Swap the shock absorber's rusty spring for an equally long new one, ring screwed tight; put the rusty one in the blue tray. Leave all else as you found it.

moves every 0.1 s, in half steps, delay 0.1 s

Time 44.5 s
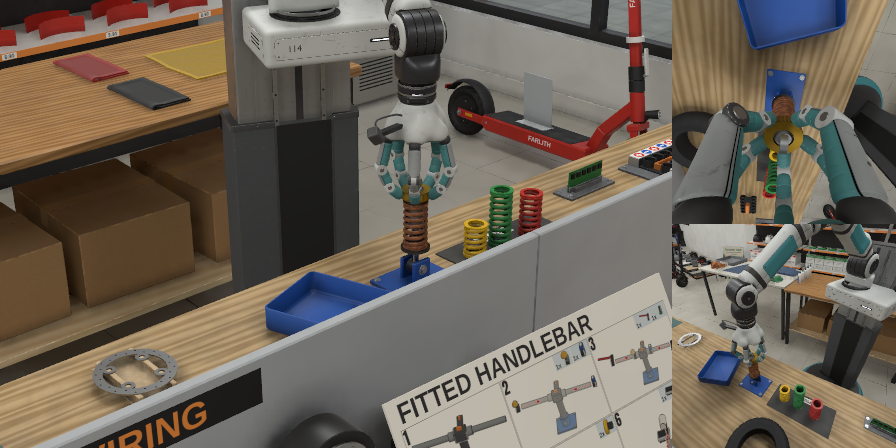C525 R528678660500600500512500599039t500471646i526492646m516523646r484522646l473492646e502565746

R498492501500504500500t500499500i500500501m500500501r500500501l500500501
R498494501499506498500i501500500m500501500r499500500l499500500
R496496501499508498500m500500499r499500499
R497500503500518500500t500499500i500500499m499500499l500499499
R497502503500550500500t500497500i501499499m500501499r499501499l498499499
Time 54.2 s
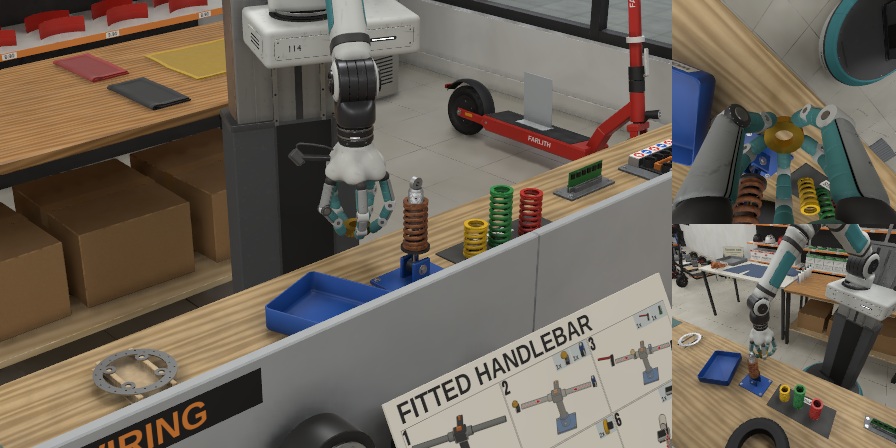C525 R505704677500600500590500544039t500473646i527491646m516522646r484522646l474491646e493565744

R498552501
R498532501
R499514503497500499500
hold
R499502503
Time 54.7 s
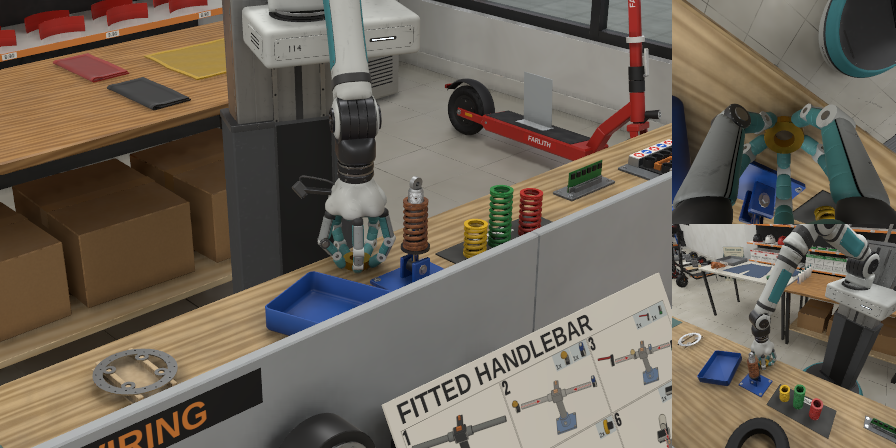C525 R505717677500600500594500535039t500473646i527491646m516522646r484522646l474491646e494573738

hold
Rt500519491i476509487m487477486r513477486l524511486
Rt500506497i491503496m495492496r505491496l509504496
Rt500499500i500500501m500500501r500500501l500500501
Ri501500500m500501500r499500500l499500500
Rr499500500
Rt500500499i500500499m500501499r499500499l500500499
Rt500498500i502499500m502502500r498502500l498499500
Rt500493500i507498500m505506500r495506500l493498500
Rt500491500i509498500m506507500r494507500l492498500
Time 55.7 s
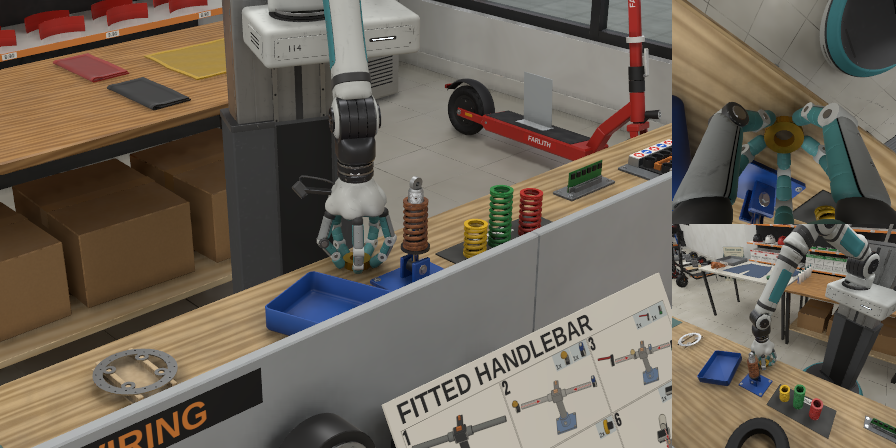C525 R505717677500600500594500535044t500470646i529490646m517525646r483524646l472490646e494573738

Rt500491501i509497501m506507501r494508501l491498501
Rt500493501i508498501m505506501r495507501l493498501
Rt500495501i506498501l494498501
Rt500498500i502499500m501502500r499501500l499500500
Rt500506498i492503498m495493498r506493498l509503498
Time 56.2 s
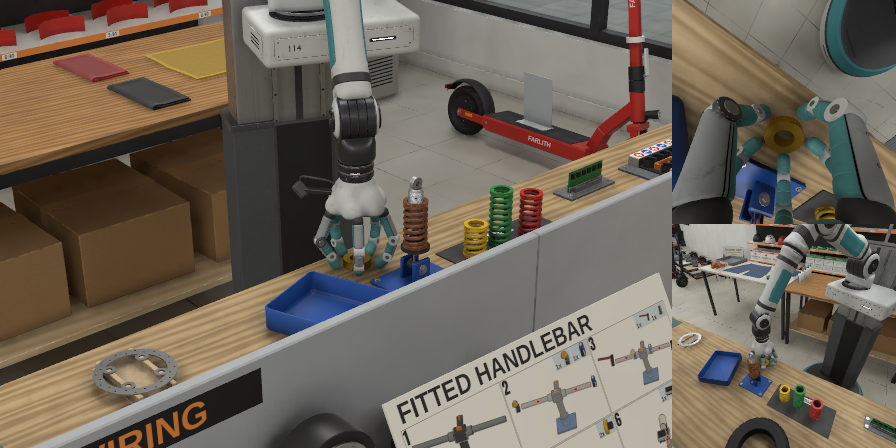C525 R505717677500600500594500535062t500461646i538488646m523531646r477532646l463488646e494573738

Rt500515495i481506494m488484494r512483493l520506493
Rt500523491i470510487m482475487r519475486l530510486
Rt500519493i475508488m484479488r516479488l525508488
Rt500491504i508498504m506508504r494509504l490497504
Rt500488504i510497504m507510504r492511505l488497504
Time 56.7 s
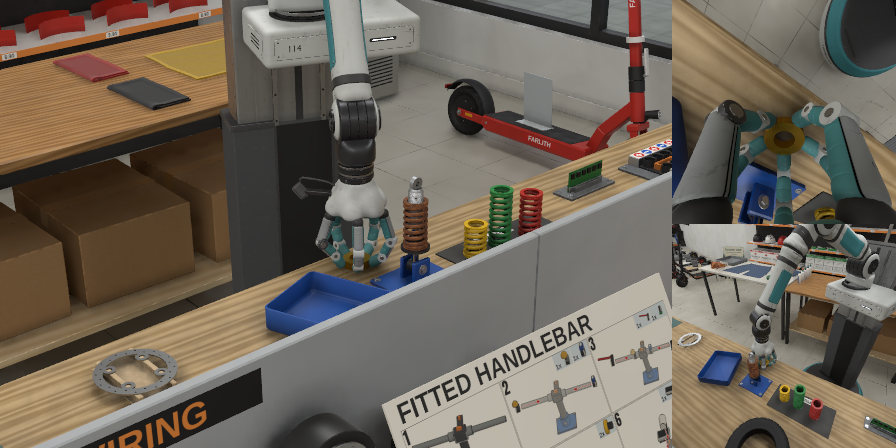C525 R505718677500600500594500535040t500472643i528491643m517523643r484522643l474491643e494573738

Rt500487504i512497504m508511504r491512505l486496504
Rt500490503i510497503m507509503r495507502l489497503
R499498503t500493502i509497502m506508502r496505501l491498502
R499478503500502500500t500493501i510497502m506508502r495506501l491497501
R499450503497506499500t500497500i508497501m505507501r498502500
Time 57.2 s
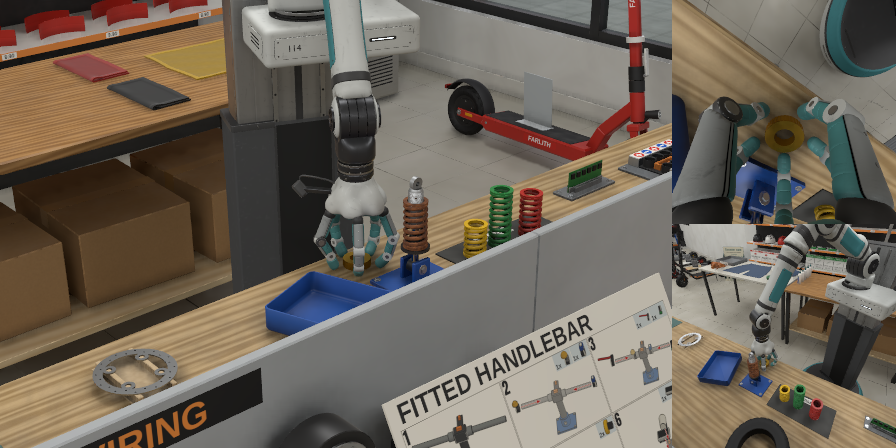C525 R505716677500600500594500535066t500458648i538488647m524533647r476533647l461487648e494573738

R499426503493514498500t500502498i500500499m499499499r500500499l501500499
R497418503488526496500t500504498i496501498m497496498r502498499l505501498
R497418503487532494500i495502498m496495498
R497422503487532494500t500502500i496501499l504501499
R499424503487532494500
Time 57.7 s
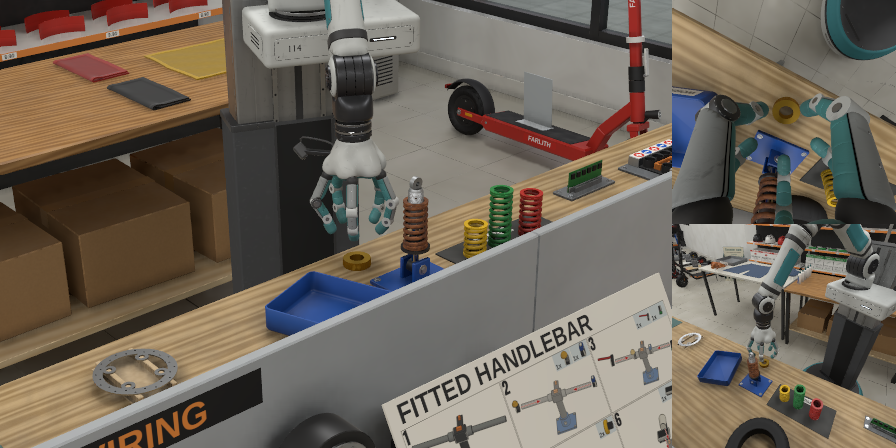C525 R505698677502600492598500518069t500458646i541487647m525535647r475534647l459487647e492559748

R499424503486532492500
R499424503486532491500
R499426503486532491500
R502428499486532491500
R509430494487532488500
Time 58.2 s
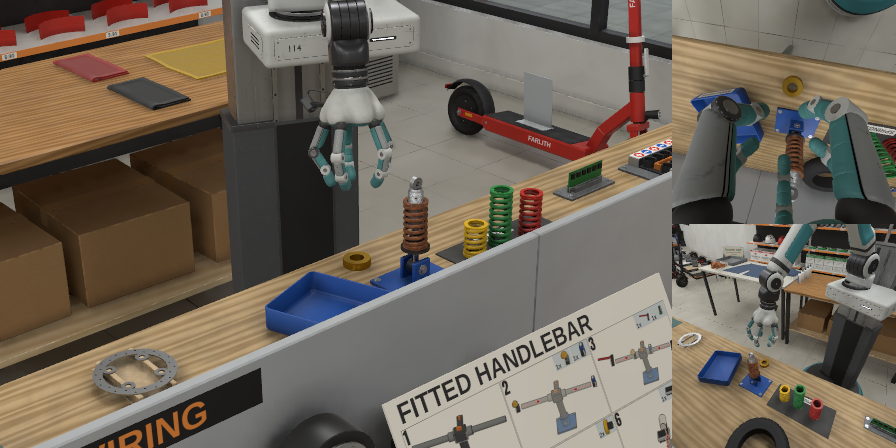C525 R505678677504597477599493487067t500459647i539487646m524534646r476533647l461487646e489546764

R524440484488532485500
R539452474490530485500
R557466460491530482500
R573478452490528480500
R573500452493526481500
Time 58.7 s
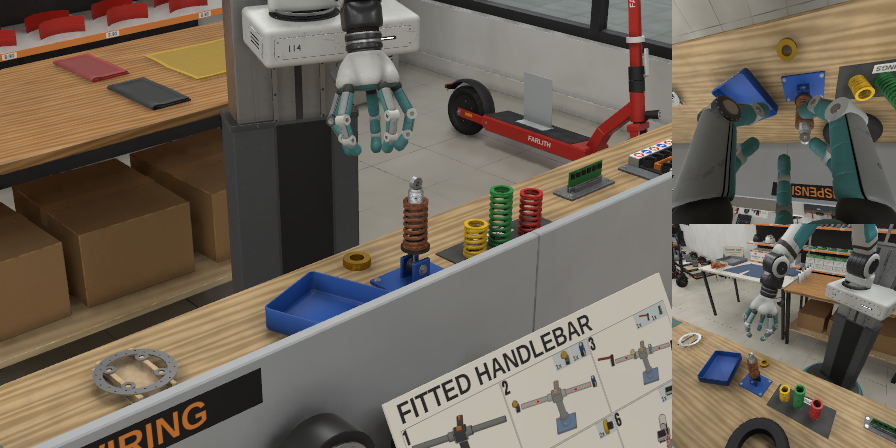C525 R514663670509593465589477460066t500459647i539487646m524534646r476533647l461487646e490542771

R565522457493522483500
R539552474496512489500
R512572491499504496500
R498580501
R497576503
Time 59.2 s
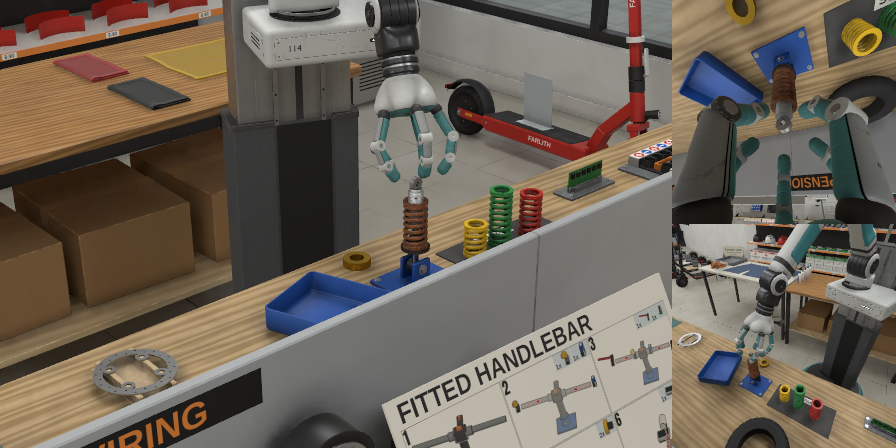C525 R528673661513590459578466448066t500459647i539487646m524534646r476533647l461487646e497549760

R497562503
R499544503
R498522501
R496504501
hold
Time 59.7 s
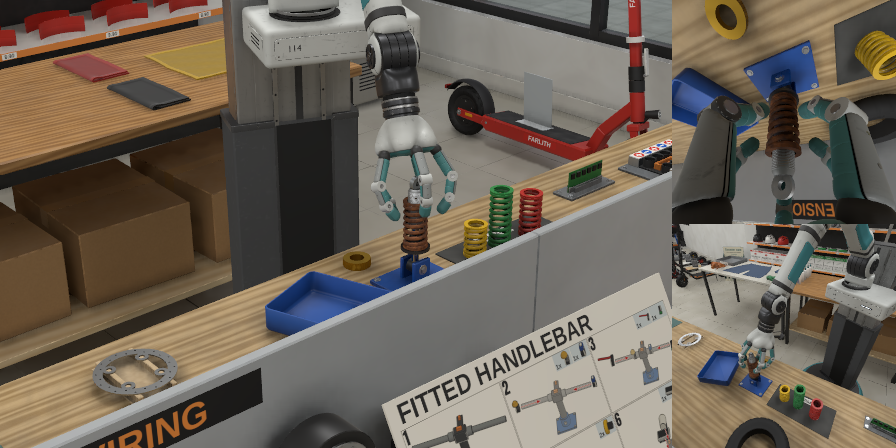C525 R528688661513590459578465448066t500459647i539487646m524534646r476533647l461487646e499556753

hold
Rt500502500i499501500m499499500r501498500l501501500
Rt500505500i496502500m497496500r503496500l504502500
Rt500505500r503496500
Rt500505500i496501500m497496500r503496500l504501500
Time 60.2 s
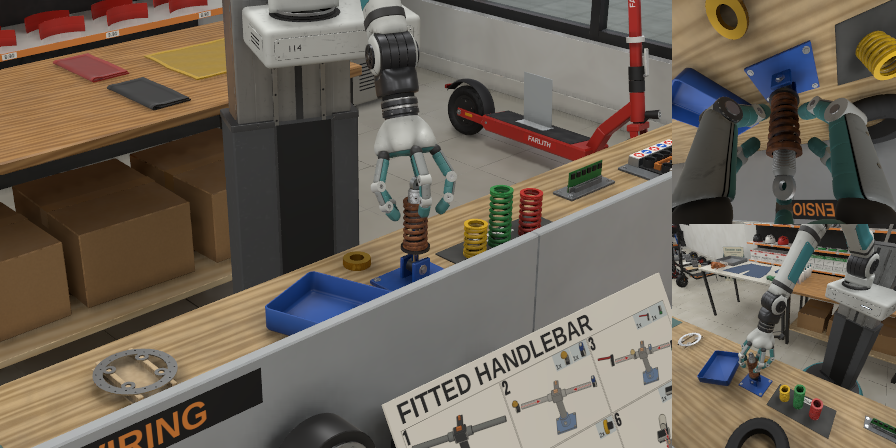C525 R528687661513590459578465448061t500462647i537488646m523532646r477531647l463488646e499556753

Rt500505500i495501500m497496500r503496500l504501500
Rt500505500m497496500r503496500l504501500
Rt500505500i496501500m497496500r503496500l504501500
Rt500505500i496502500m497496500r503496500l504501500
Rt500505500i496502500m497496500r503496500l504501500
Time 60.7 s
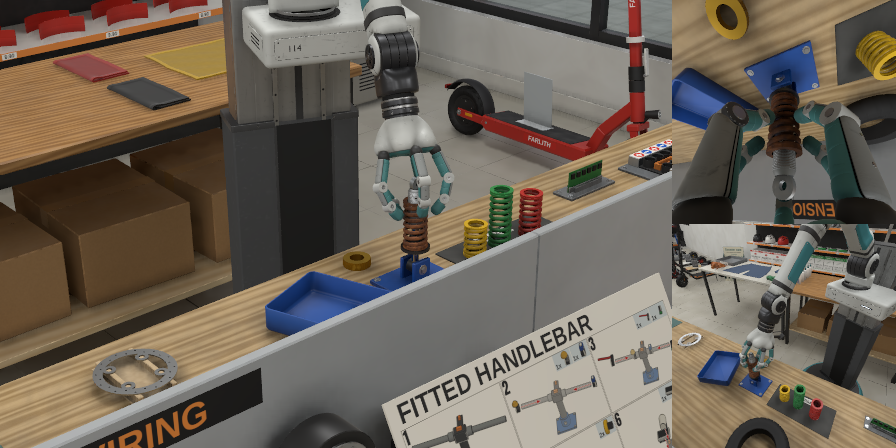C525 R528687661513590459578465448047t500470647i531490646m519526646r481526647l468490646e499556753

Rt500505500i496502500m497496500r503496500l504501500
Rt500500499i495501500m497496500r500500499l504501500
Rt500500499i495501500m500499500r500500499l504501500
Ri495501500l504502500
Ri501500500m501501500l504502500
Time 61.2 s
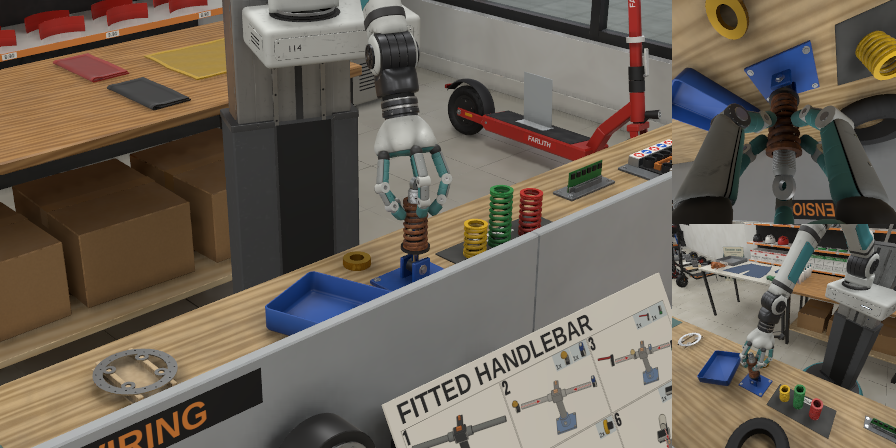C525 R528687661513590459578465448042t500472646i526491647m516523647r482525647l474491646e499556753

Ri498501499m499498499r501498499l501500499
Rt500510496i485505493m491487493r509487494l513504493
Rt500519491i473509485m483477485r517477486l525508485
Rt500524486i466511477m479472478r521471479l532511478
R498494501m480473479r520473480
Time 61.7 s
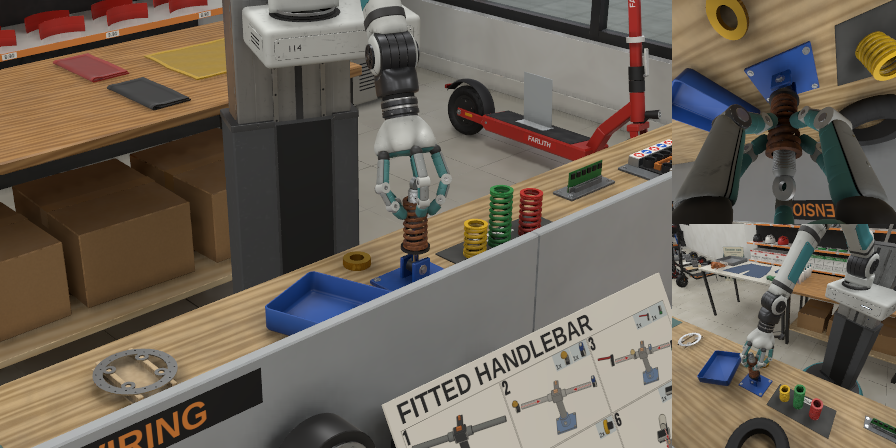C525 R528688661513590459578466448037t500475646i524492646m515520646r483522646l476492645e499556753

R498472501t500520489i470510480m482476482r517476483l528509482
R498446501t500521487i467511477m480474479r519474480l531510479
R498424501497500499500t500521488
R498416501r518474481
R498412501l530510480
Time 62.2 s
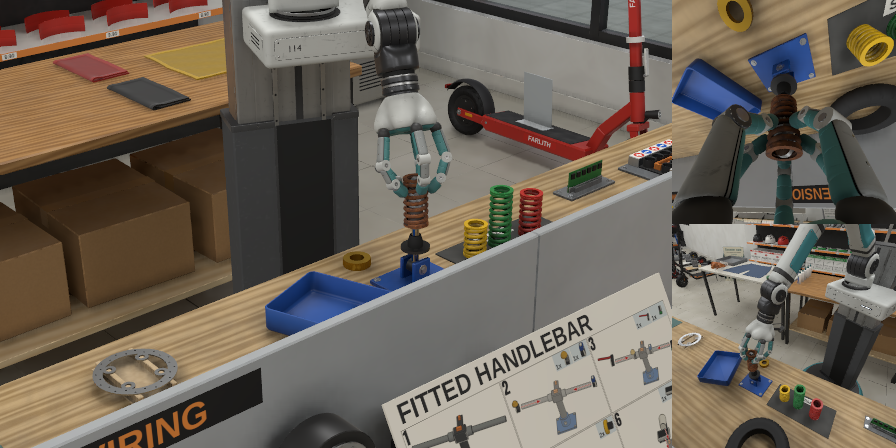C525 R528676661513590459578465448036t500475645i524492646m515520645r484522645l477492645e498551758

R497412499
R497412499
R494416496
R475432480502504499500
R453452458504510500500
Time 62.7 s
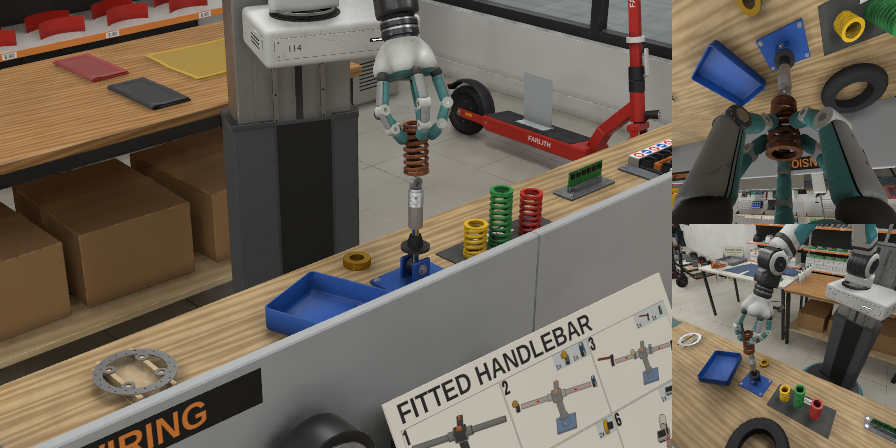C525 R527653660513590459578465448035t500475645i524492646m515520645r484522645l477492645e494543769

R436486441507512502500
R431514433507512502500
R431538435504512500500
R436550441504512500500
R442562450504512500500
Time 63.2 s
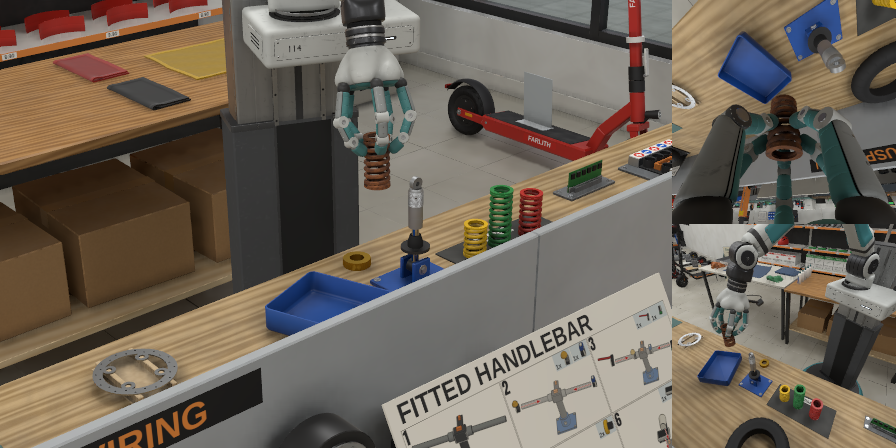C525 R510656643508593464572469437035t500475645i524492646m515520645r484522645l477492645e491550758

R448570454503510501500
R453574458503510501500
R457576461503510501500i467512477r517474482l531509480
R467580470501506502500
R477580479501504502500
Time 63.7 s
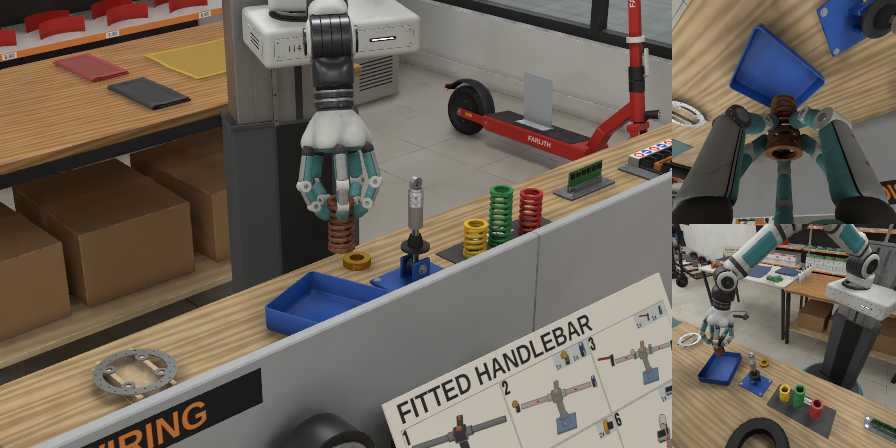C525 R497676631504594467566473430035t500475645i524492646m515520645r484522645l477492645e487566742

R487568490
R495550498
R499526503
hold
hold
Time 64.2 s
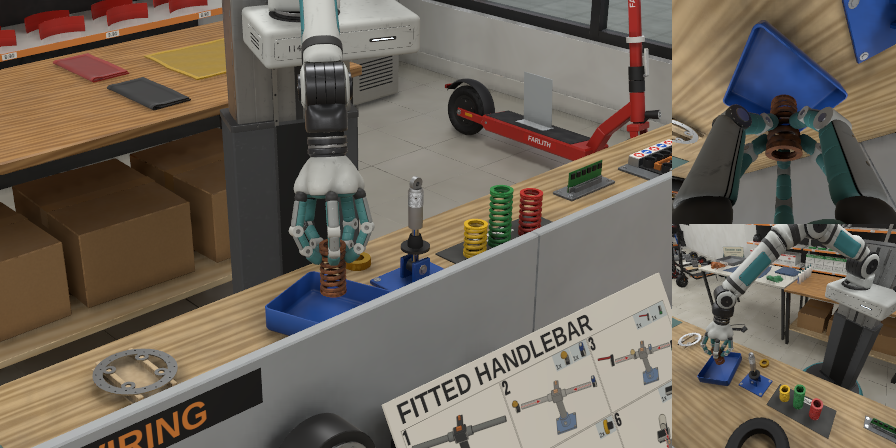C525 R495691628503594467565473429035t500475645i524492646m515520645r484522645l477492645e487577735

hold
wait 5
R499514503497500499500
R500534504
R498546505497500499500
R499544503496500500500
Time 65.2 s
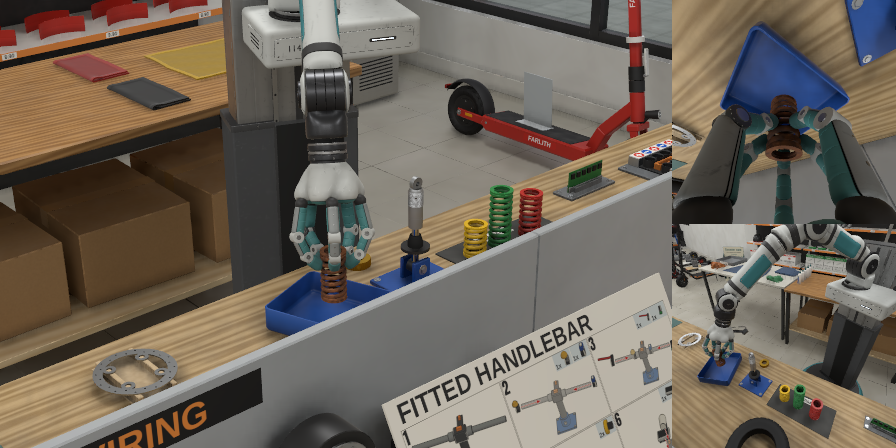C525 R495695629503594466565472429035t500475645i524492646m515520645r484522645l477492645e487578734

R499538503
R499526503
R500512504
R499500503
hold
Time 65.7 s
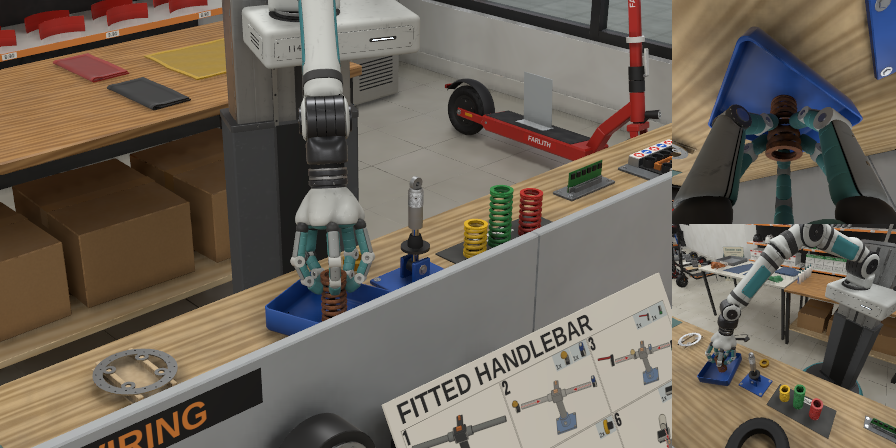C525 R495704629503593465565471430035t500475645i524492646m515520645r484522645l477492645e487583732

hold
Rt500511495i482506491m489486492r509486493l517505492
Rt500499500i499500500m500499500r500499500l501500500
Ri501500500m500501500r500501500l499500500
R499502503
Rt500500499i500500499m500500499r500500499l500500499
Rt500499500i501500500
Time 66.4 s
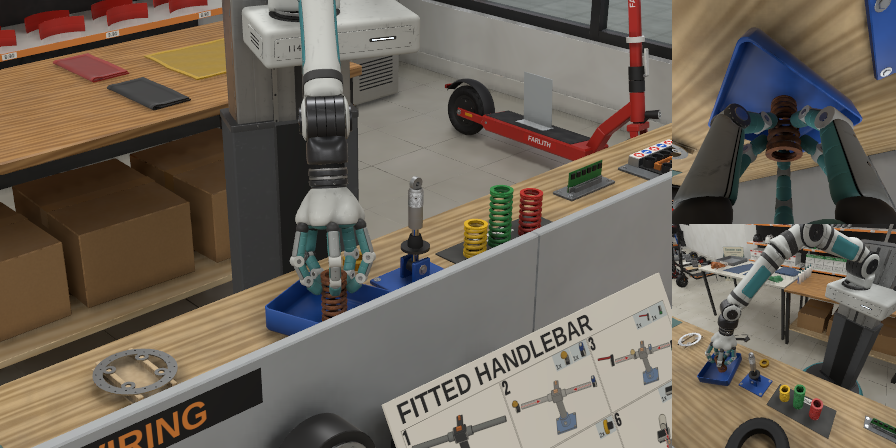C525 R495704629503593465565471430040t500473645i525492646m516522646r482524646l474492646e487583732

Rt500495500i505498500m503503500r498503500l496498500
Rt500488501i512496500m507508500r495507500l490496500
Rt500487501i513496500m509512500r492511500l485495500
Rm506509501r495508501l489497501
Rm503505501r498504501l494499501
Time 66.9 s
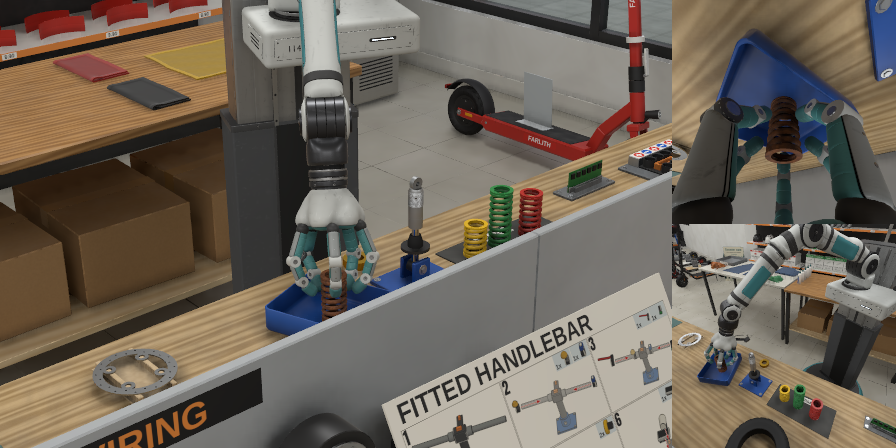C525 R495704629503594465565471430061t500462646i536488646m523530646r477531646l464488646e487583732

Rl499500501
hold
hold
R498470501i499500500m499499500r501498500l501500500
R499442503t500504499i494502498m496494498r504494498l507502498
R506422510498498501500t500501500i499500500m499499500r501499500l501500500
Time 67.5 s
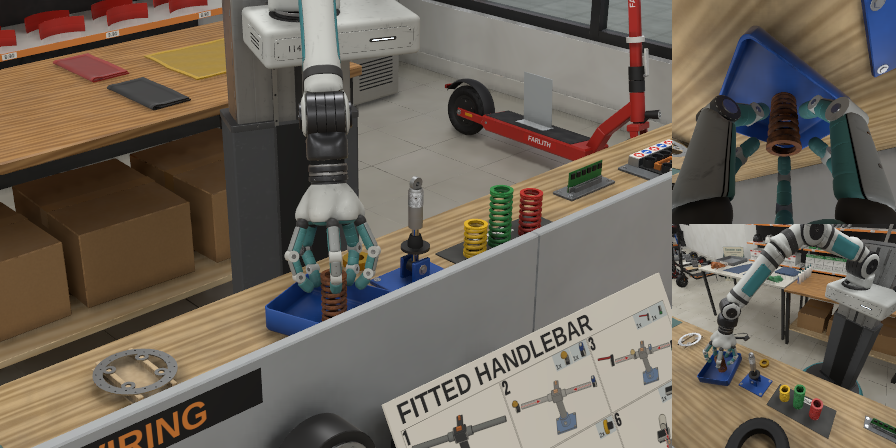C525 R495700629503593464565471430065t500459646i539487646m524533647r476533647l461487647e487582733

R516416519498494501500t500502500i497501500m498497499r502497499l504501499
R533410530496490501500t500499501i501500501m501502501r498502501l498499501
R547412542494486502500i501500501
R551414549494482502500
R555418552494480502500
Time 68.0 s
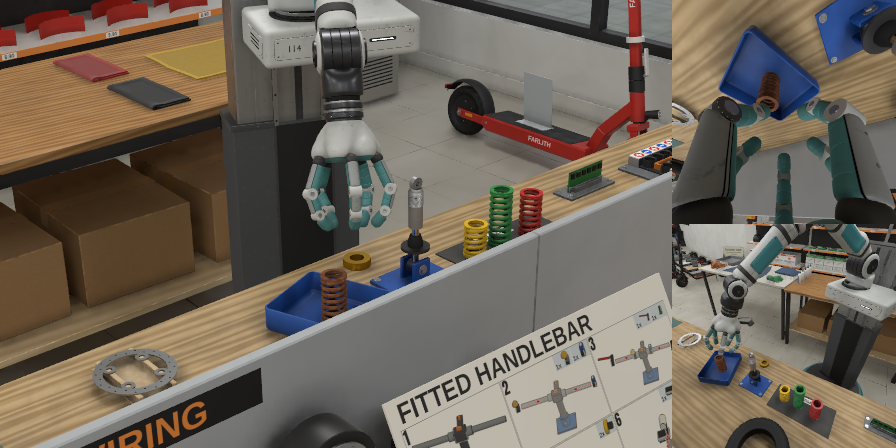C525 R505675638506592461573469439063t500460647i537488647m523532647r477532647l463488647e490561747

R560426554494480502500l499500500
R566434558494478502500
R571448565497476503500
R575464570498474505500
R579480570498474505500
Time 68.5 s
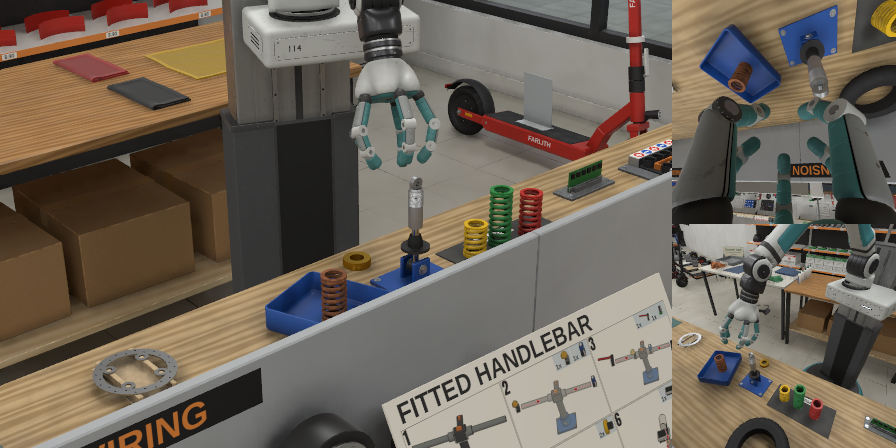C525 R522660652511590458584469455063t500460647i538488647m523532647r477532647l462488647e493549760

R582494571499474503500
R580508572501472502500
R580516572501472504500
R579526570501474504500
R576532569499474503500
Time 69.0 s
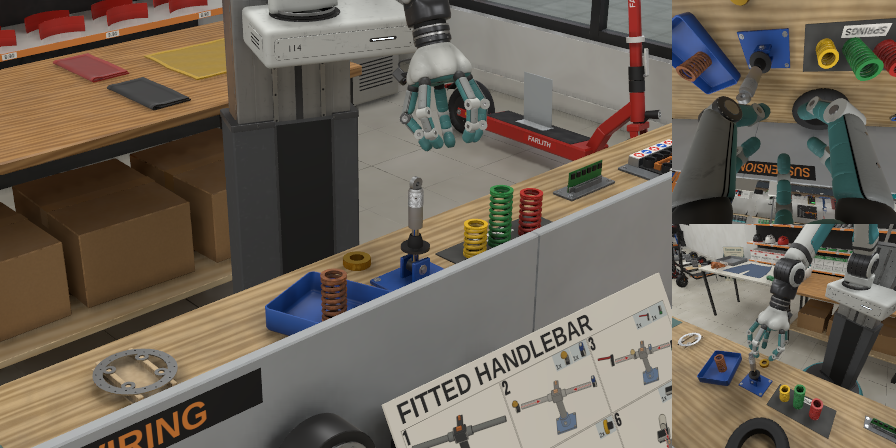C525 R547662674518591462594473480063t500460647i538488647m523532647r477532647l462488647e501544771

R574540568499474503500
R571546567501474502500
R571550565501476502500
R571550565498476501500
R571548565498476501500
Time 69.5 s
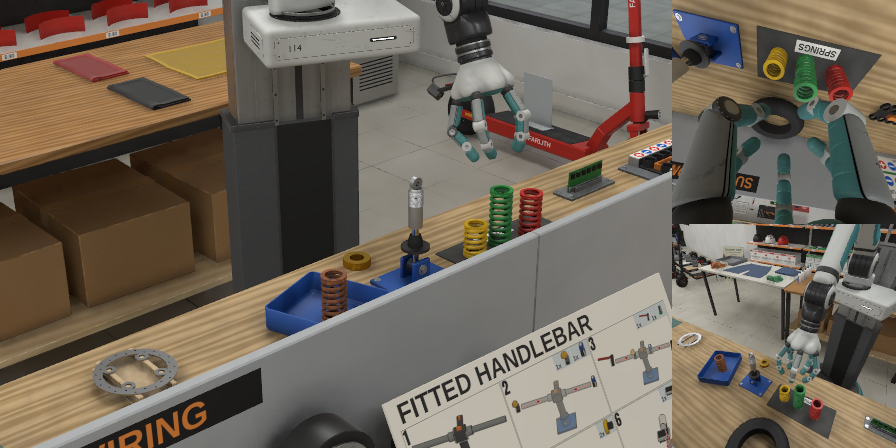C525 R566674690523591465597475501063t500460647i538488647m523532647r477532647l462488647e508545772

R568548564498476501500
R557540551498480501500
R541528538500486500500
R519512521499492498500
R504502509
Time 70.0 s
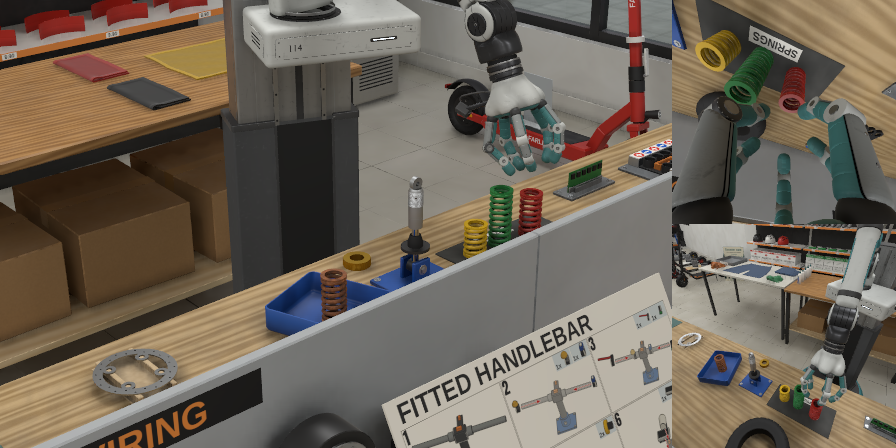C525 R582685703528591469595477519063t500460647i538488647m523532647r477532647l462488647e518550772

hold
hold
hold
hold
R496498500
hold
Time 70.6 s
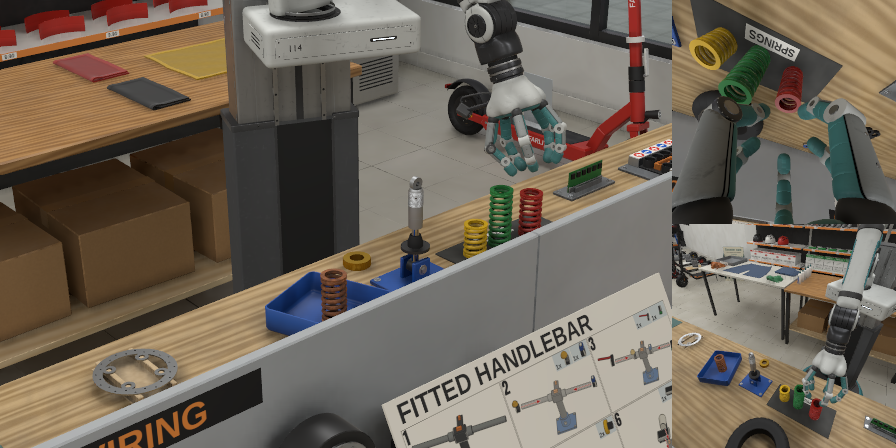C525 R582685704529590469595476519063t500460647i538488647m523532647r477532647l462488647e519550772

hold
hold
R496516501
R496536500
R496546500
R498544501500500500500
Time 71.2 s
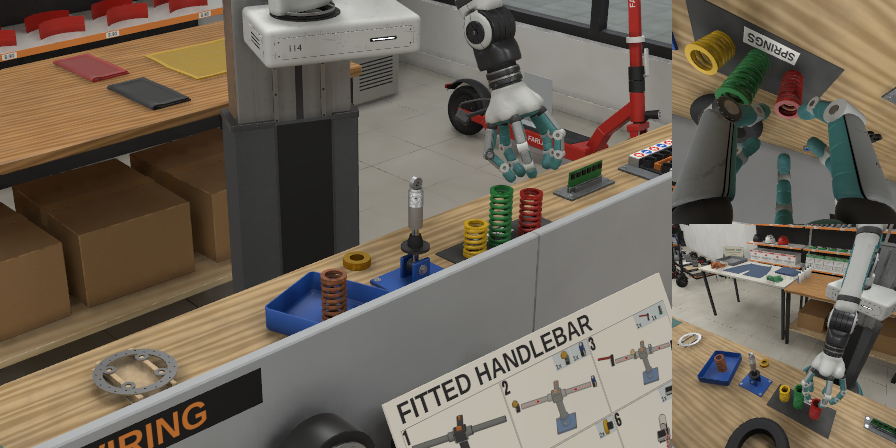C525 R582689703529590469595476519063t500460647i538488647m523532647r477532647l462488647e520553770

R496542501
R496540501
R496538501
R498532501
R498518501
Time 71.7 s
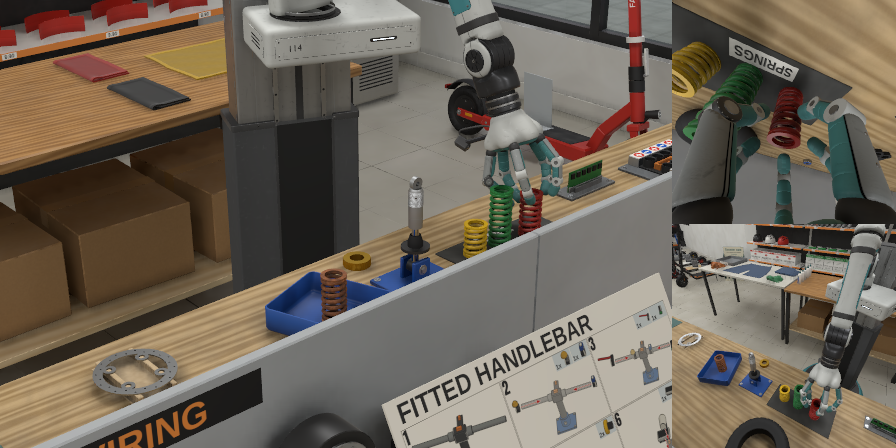C525 R582701703529591469595477519063t500460647i538488647m523532647r477532647l462488647e525559764

R496504501
hold
hold
Rt500502500i498501500m499499500r501498500l502501500
Rt500505500i495502500m497496500r503496500l505502500
Rt500505500
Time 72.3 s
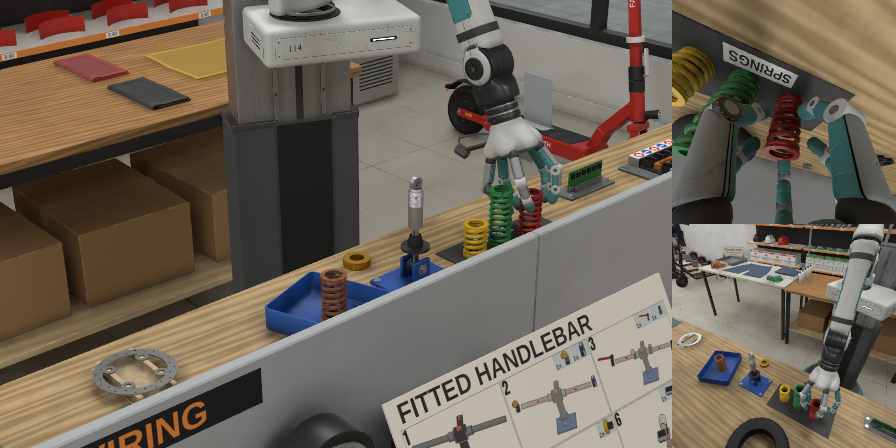C525 R582704703529591469595476519063t500461647i537488647m523532647r477532647l462488647e526561763

Rt500505500i495501500m497496500r503496500l505501500
Rt500505500i495501500m497496500r503496500l505501500
Rt500505500i495501500m497496500r503496500l505501500
Rt500505500i495502500m497496500r503496500l505502500
Rt500505500i495502500m497496500r503496500l505502500
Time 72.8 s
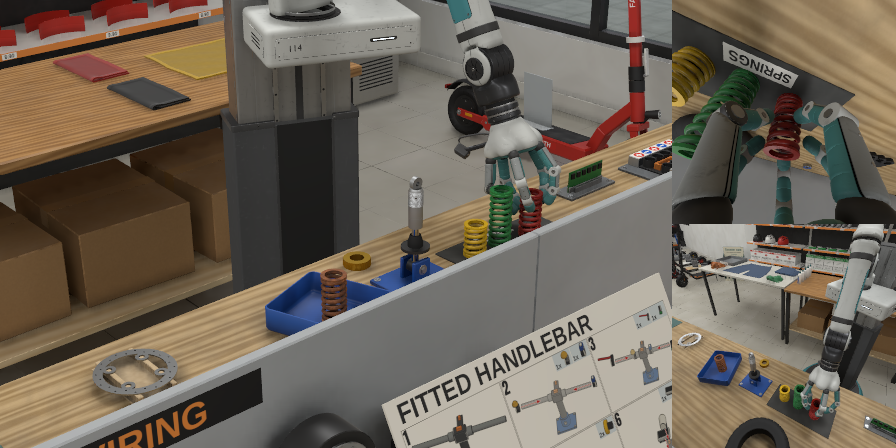C525 R582704703529591469595476519048t500469647i530490647m519526647r481526647l470490647e526561763

Rt500505500i495502500m497496500r503496500l505502500
Rt500505500i499500500m497496500r501499500l505502500
Rt500500499i500500499m497496500l501500500
Rt500505498i491503496m496494497r505493497l508502497
Rt500515493i477508489m488483489r514481489l520507489
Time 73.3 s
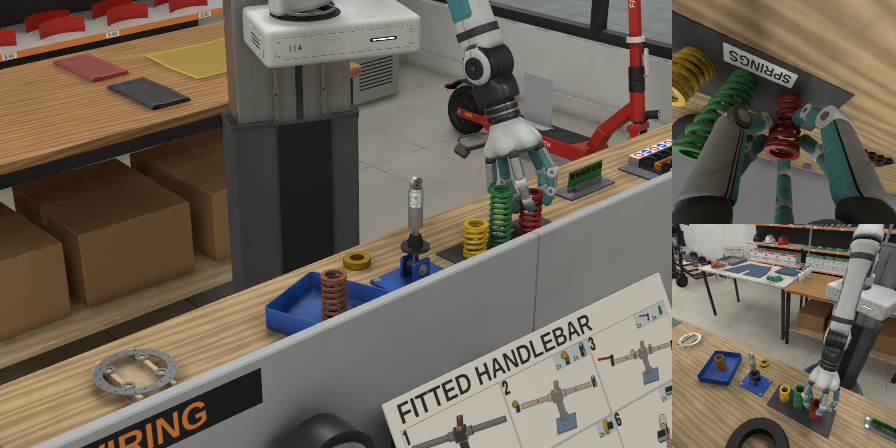C525 R582704703529591469595477519040t500473647i528491648m516522647r483524647l474491648e526561763

Rt500524487i467511480m482474480r520472480l531511480
R498492501t500525485i465511477m480472477r521471477l534512477
R498468501m481473478l533511478
R498440501t500524486i466510478r520473479l532511479
R496416501
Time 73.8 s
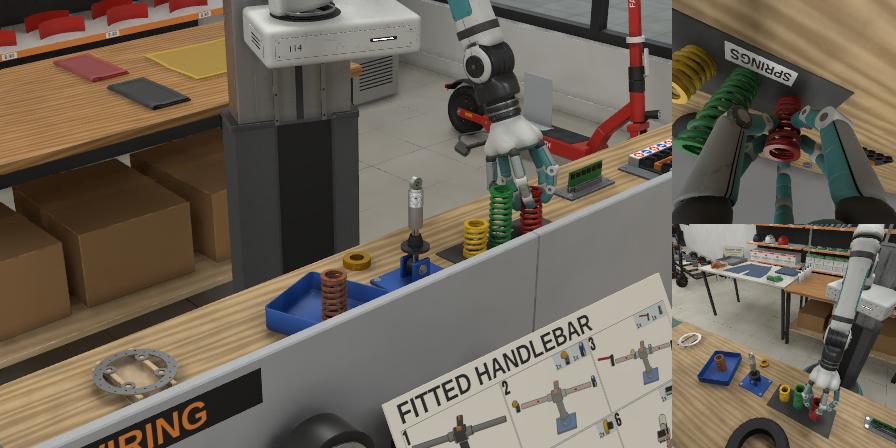C525 R582701703529591469595477519034t500475646i525492646m514520646r484521646l476492646e525559764

R496402501i468509479l530512479
R496398500
R489400494502502499500
R470408479503506501500
R450420461503510503500
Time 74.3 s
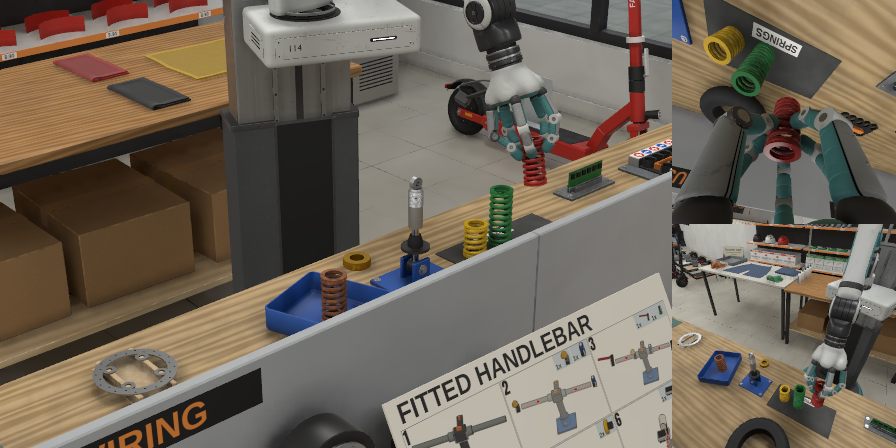C525 R581676703529591469595476519033t500476646i524493646m514520646r485520645l477492645e515546775

R432436447505516502500
R423450440505518502500
R418456438505518502500
R418456438503520503500
R419456437503520503500
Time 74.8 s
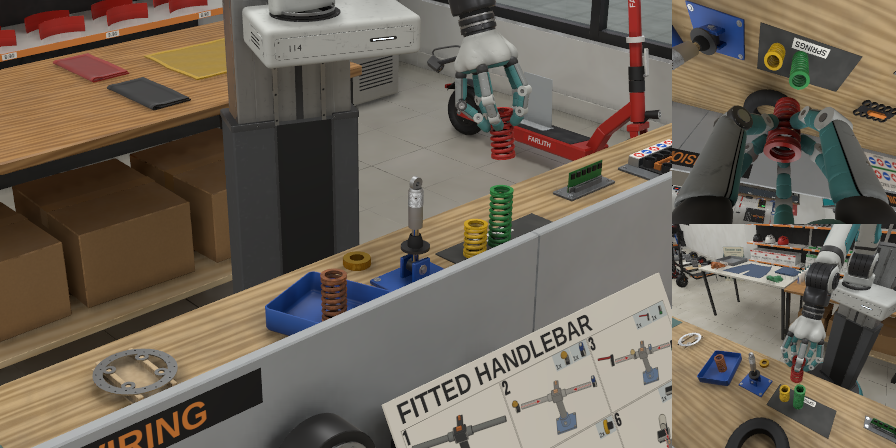C525 R561659687522593470597478502033t500476646i524493646m514520646r485520645l477492645e502541776

R420460439503520503500m482472478r519474480
R420470439503518503500
R422482443501518504500
R427496445501518502500
R435506448501516502500
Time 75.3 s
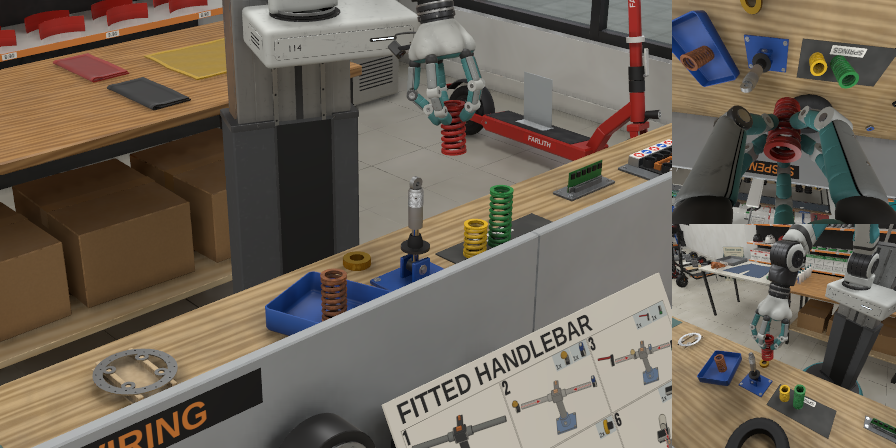C525 R541652671514594470597481486033t500476646i524492646m514520646r485520645l477492645e498542772

R443512458501514502500
R453510469501510502500
R474504482500506500500
R490498495
hold
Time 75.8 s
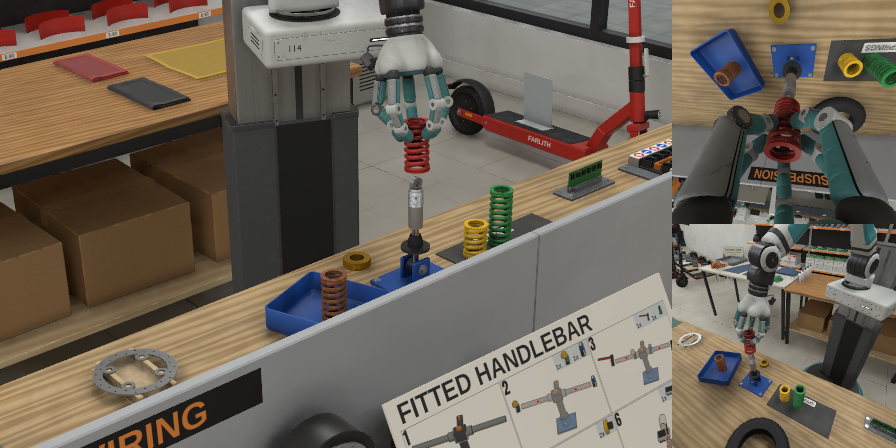C525 R528654661510595470595482475033t500476646i524492646m514520646r485520645l477492645e495546765

hold
hold
hold
R498504501505500502500
R498514501508500503500
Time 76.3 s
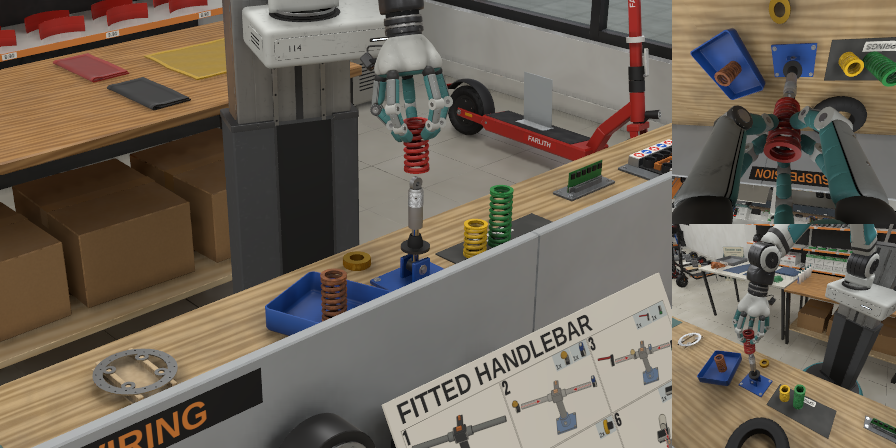C525 R528654661510595470595482474033t500476646i524492646m514520646r485520645l477492645e495546765

R498524501507500502500i468508480r519474481
R498530501503500501500
R496532501
R499536503500500500500
R499546503
